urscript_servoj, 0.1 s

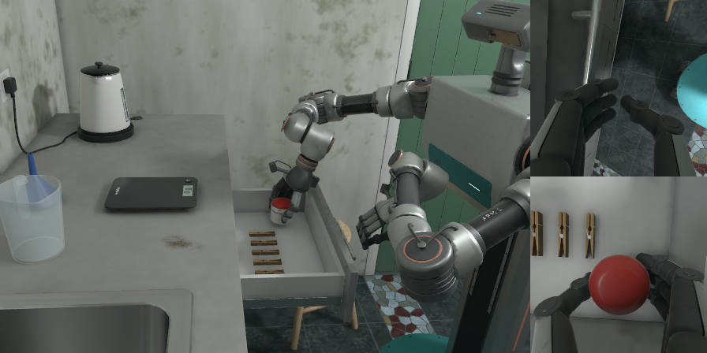R joints 65 48 -70 118 -125 89 -23, 518 -209 48, 38 -1 -92, -4 -100 0, 56, tips 0 -36 144, 23 30 146, 0 37 147, -23 32 146. L joints 67 14 -88 134 -139 97 -73, 334 -31 41, 42 -29 -86, -90 2 -44, 4, tips 0 12 143, 23 -9 145, 0 -10 145, -23 -10 145. Torso joints 605. Base. Camera 920 964 736, -26 -87 -42, -96 26 4
servoj([1.1299, 0.8414, -1.2218, 2.0547, -2.1858, 1.5581, -0.4099]) # right
rq_move(142) # right
set_thumb([0.000, -0.036, 0.144]) # right
set_index([0.023, 0.030, 0.146]) # right
set_middle([0.000, 0.037, 0.147]) # right
set_ring([-0.023, 0.032, 0.146]) # right
servoj([1.1712, 0.2424, -1.5279, 2.3335, -2.4299, 1.6972, -1.2771]) # left
rq_move(248) # left
set_thumb([0.000, 0.012, 0.143]) # left
set_index([0.023, -0.009, 0.145]) # left
set_middle([0.000, -0.010, 0.145]) # left
set_ring([-0.023, -0.010, 0.145]) # left
set_torso([0.605])
set_base([0.000, 0.000, 0.0000])

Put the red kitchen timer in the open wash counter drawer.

servoj([1.1018, 0.8417, -1.2364, 2.0452, -2.2183, 1.5279, -0.4093]) # right
rq_move(172) # right
set_thumb([0.000, -0.021, 0.141]) # right
set_index([0.023, 0.025, 0.145]) # right
set_middle([0.000, 0.022, 0.145]) # right
set_ring([-0.023, 0.024, 0.145]) # right
servoj([1.1381, 0.2541, -1.6135, 2.3095, -2.5166, 1.6726, -1.2814]) # left
rq_move(240) # left
set_thumb([0.000, 0.015, 0.145]) # left
set_index([0.023, -0.012, 0.146]) # left
set_middle([0.000, -0.013, 0.146]) # left
set_ring([-0.023, -0.013, 0.146]) # left
